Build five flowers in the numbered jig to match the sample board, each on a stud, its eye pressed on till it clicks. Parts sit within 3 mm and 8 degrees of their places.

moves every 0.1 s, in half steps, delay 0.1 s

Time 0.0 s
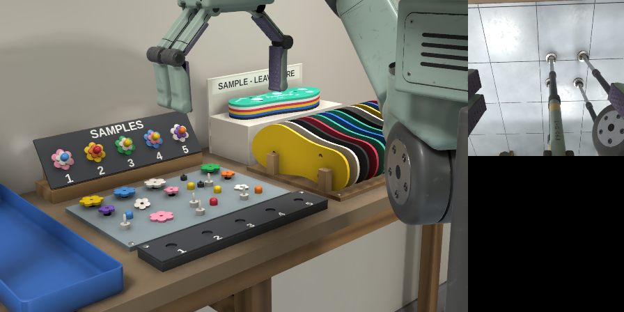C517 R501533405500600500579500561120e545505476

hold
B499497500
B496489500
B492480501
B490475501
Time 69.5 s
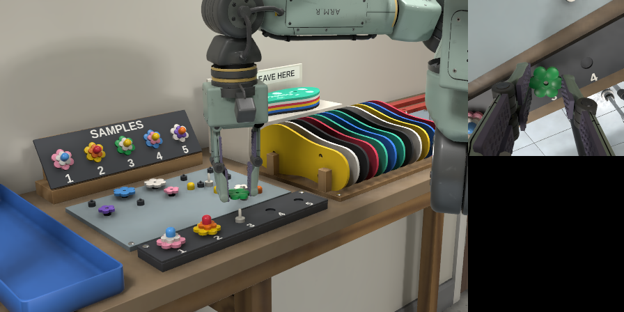C517 R503575460500600501598500518031e588522486

hold
R500502498
R501502490
R503504480
R503508478
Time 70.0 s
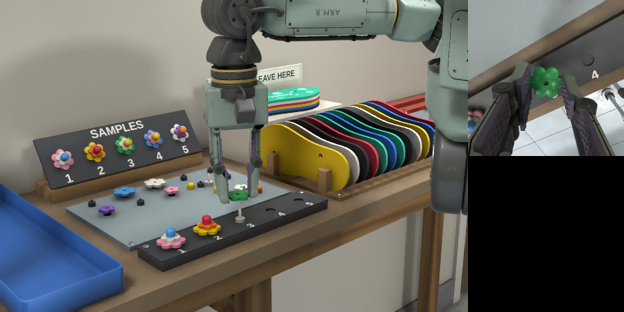C517 R503576459500600500598500518031e588523486

R503512484
R501514492
R500516498
R500522500
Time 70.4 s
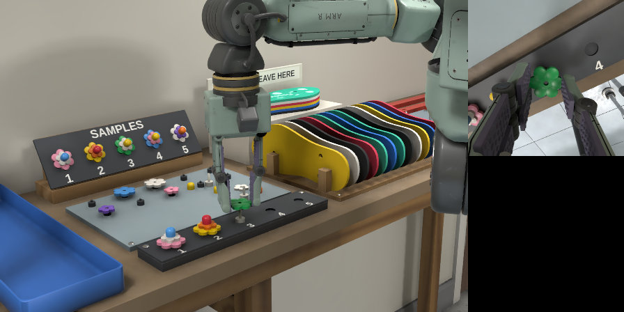C517 R503578455500600500598500518031e588523487

R500528500
R500520498
hold
R500500500
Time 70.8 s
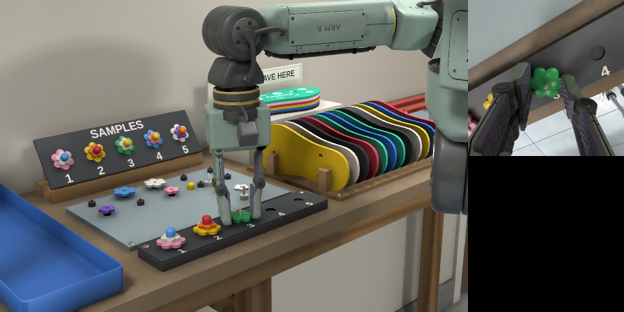C517 R503582455500600500598500518031e587525487

hold
R500500500500500500510
R500500500500500500508
hold
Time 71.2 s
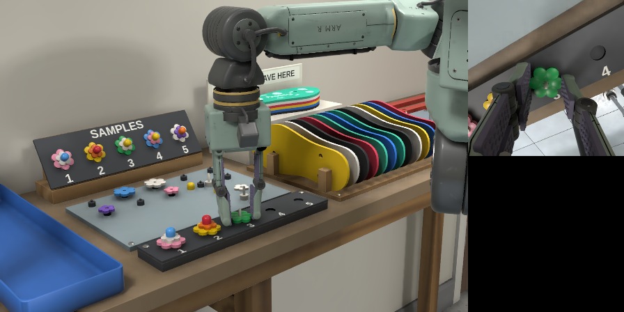C517 R503582455500600500598500518032e587525487

hold
R500498500
R500486500
R500474504500500500494
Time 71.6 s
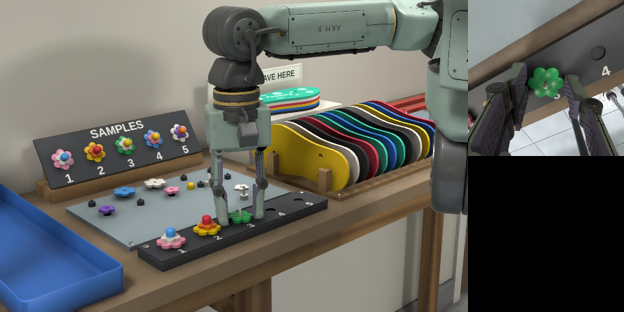C517 R503582455500600500598500518039e587525487

R500474528500496500500
R501484554500490500500
R503492578500486500500
R504496588500484500500
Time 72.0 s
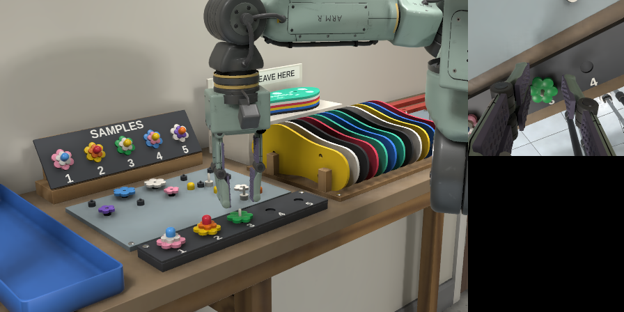C517 R503578462500600500598500522033e589525487

R502498594500484500500
R502500594502484500500
R502504588502486500500
R503506582502486500500
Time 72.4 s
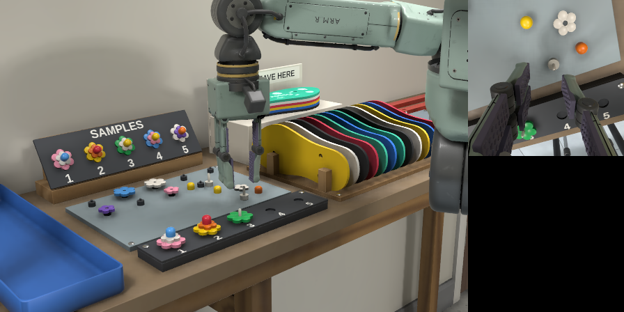C517 R504577481500600500594500533033e593530487

R502508568502488500500
R501506550502492500500
R500504524502496500500
hold
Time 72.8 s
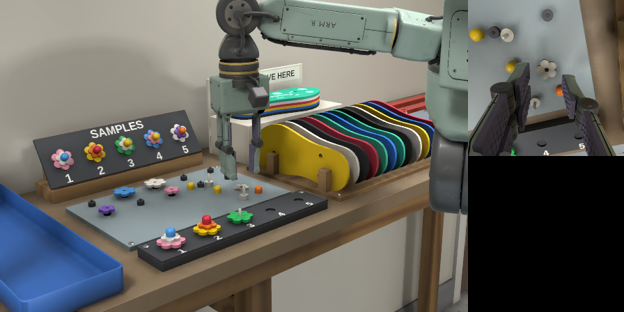C517 R504579494500600499592500540033e593533488

hold
R500500500
R500504500500500500500
R500520500
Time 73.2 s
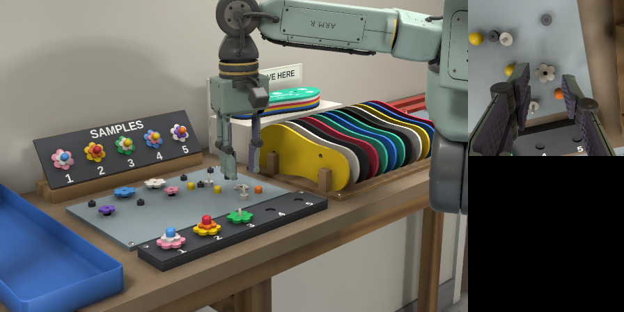C517 R504579494500600500592500540033e593533488

R500534498
R500534498
R500524500
hold
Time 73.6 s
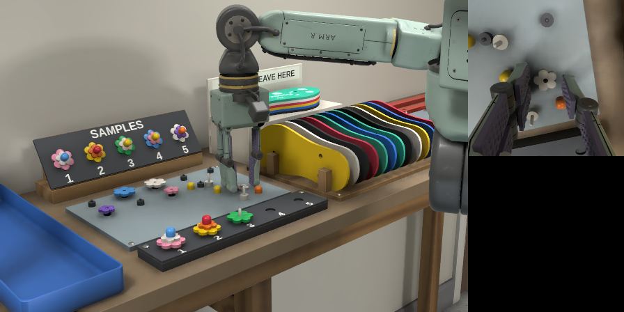C517 R504585494500600500592500540033e594535488

hold
R500500500500500500484
hold
hold
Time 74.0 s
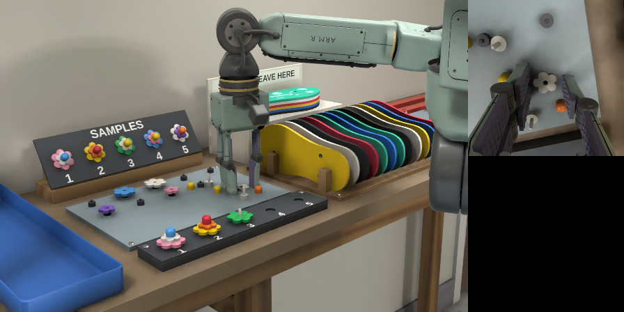C517 R504585494500600500592500540032e594536489

hold
hold
hold
R500498500500500500493
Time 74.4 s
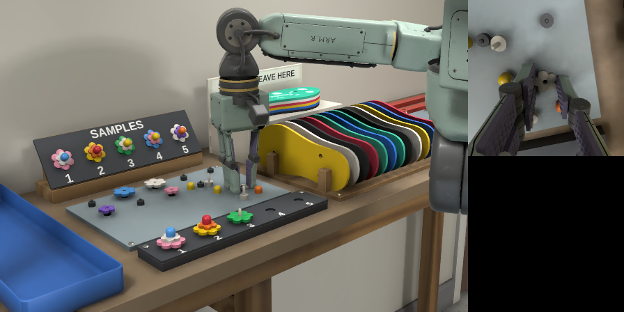C517 R504585494500600500592500540022e594536488

R500486500500500500504
R500472496
R499462482
R498458462
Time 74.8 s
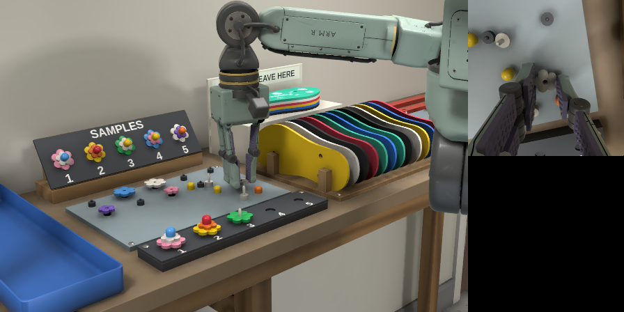C517 R504582494500600500592500540021e594535488

R496464436500502500500
R495474418
R494486410
R494492410498502500500
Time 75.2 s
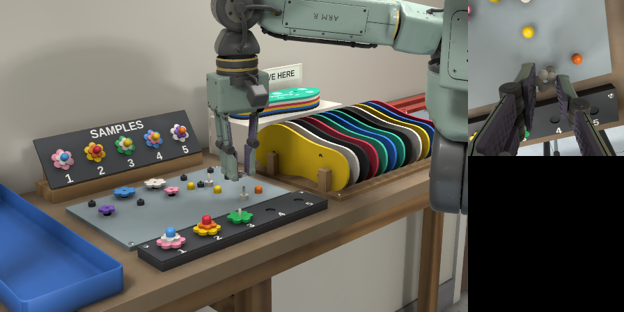C517 R504575480500600501592500539021e593530487

R496498412e484476497
R497502418498502500500e482476497
R496504434498502500500e482488501
R497506452e482494501
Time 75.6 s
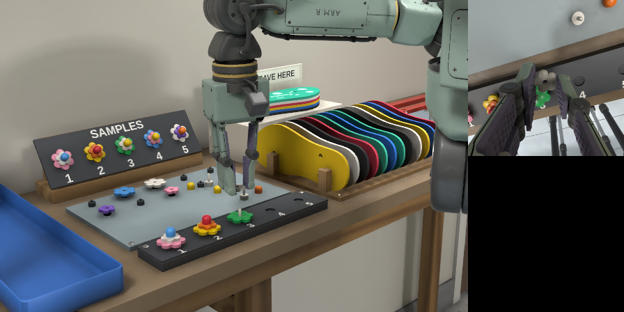C517 R503575462500600501593500538021e589525487

R498504476
hold
hold
R500502500
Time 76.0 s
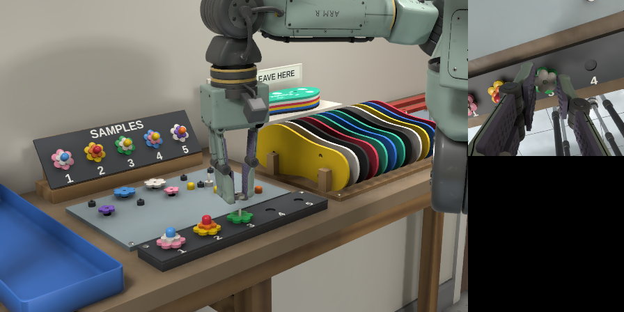C517 R502575458500600500593500538021e587524487

R502502498
R505506490500498500500
R507512482500496500500
R505516484500496500500
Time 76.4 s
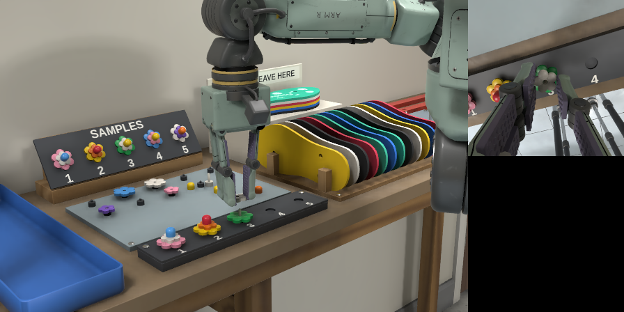C517 R503576457500600500592500538021e588524487

R503518492
R502520498
R500520500
hold
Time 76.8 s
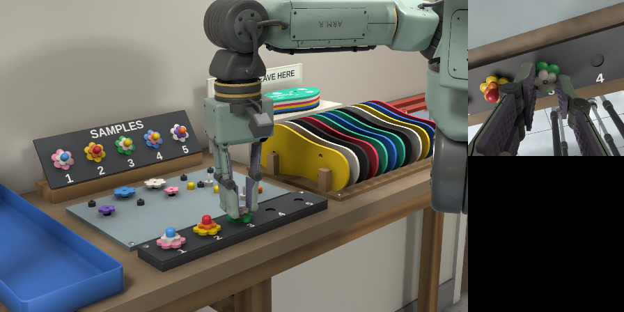C517 R504580455500600500592500540021e588526488

R500504500
R500500500
hold
R500502500500500500510
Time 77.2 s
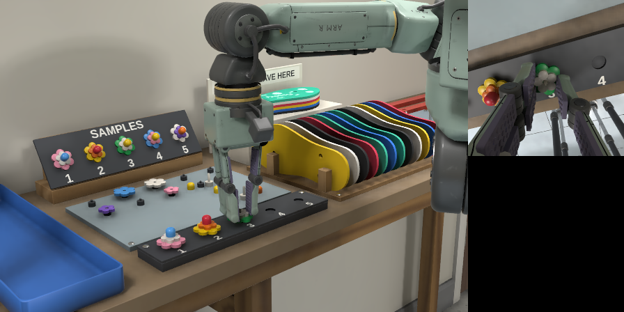C517 R504581455500600500592500540021e588527488

R500500500500500500508
R500500500
hold
R500498500
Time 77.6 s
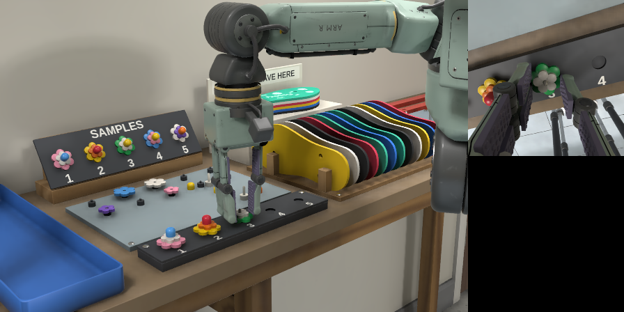C517 R504581455500600500592500540030e588527488

R500486500
R498474504500500500490
R494474526500500500492
R487484551
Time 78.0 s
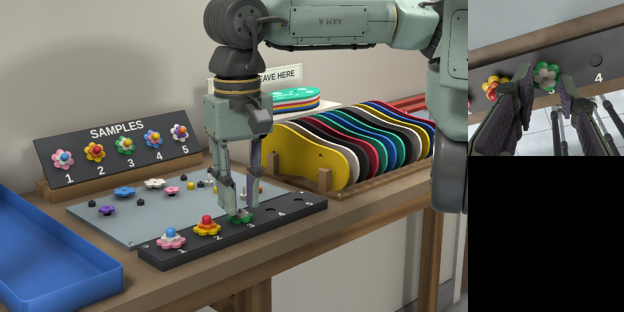C517 R503578456500600500592500540023e588526488

R483494571
R479498581
R479500585
R477502586
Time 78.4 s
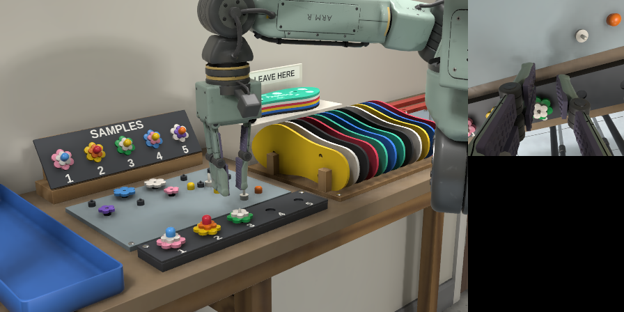C517 R500576471500600499592500540022e588527488

R479506581
R481508577
R486510561
R489512545
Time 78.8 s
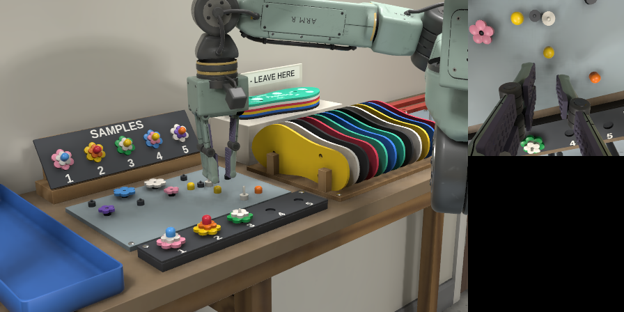C517 R496577487500600499592500539022e585530489

R494508524
R497504508
hold
hold
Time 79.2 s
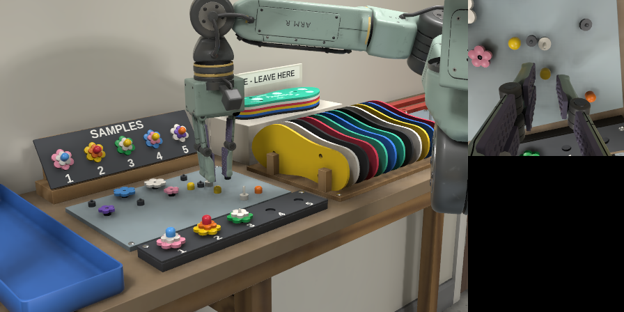C517 R494579491500600500592500540022e584531490

R500518500
R500534500
R500536498
R500522498
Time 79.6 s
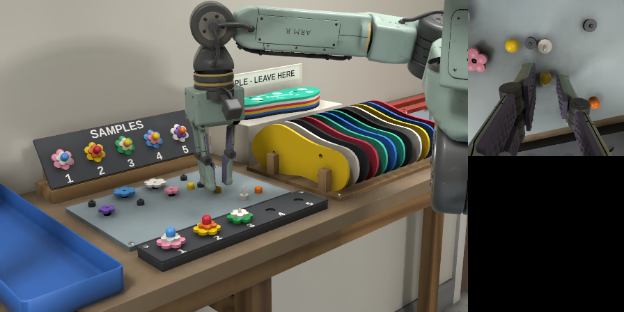C517 R494583491500600500592500540022e584533490

R500510500
hold
R500500500
R500500500500500500486
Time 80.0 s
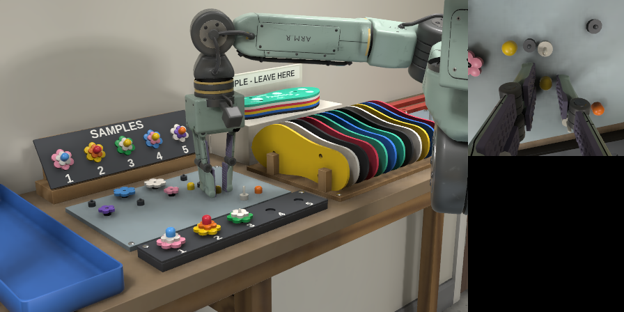C517 R494585491500600500592500540022e584534490

hold
hold
hold
hold
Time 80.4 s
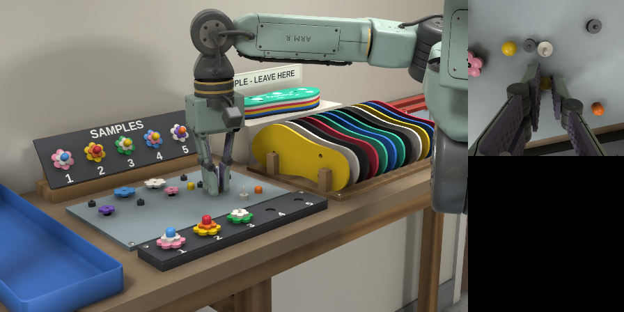C517 R494585491500600500592500540011e584534490

hold
R500498500500500500496
R500486500500500500504
R502472496
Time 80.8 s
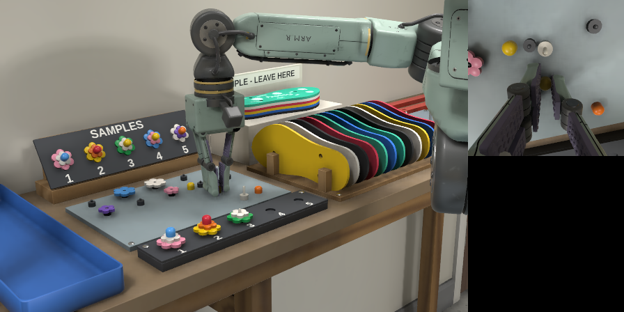C517 R494585491500600500592500540010e584534490

R505460482
R510458463
R514464441
R519476425
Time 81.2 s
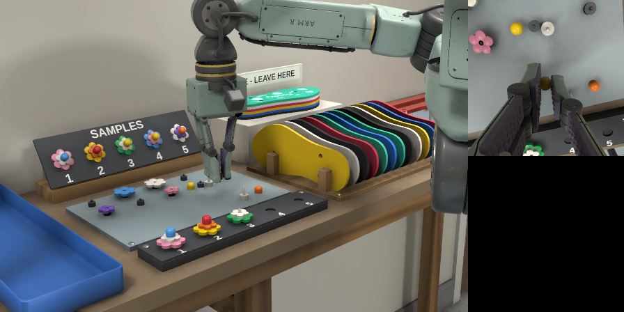C517 R496577486499600500592500539010e585530490

R521486417
R522492412
R523498414
R519502421
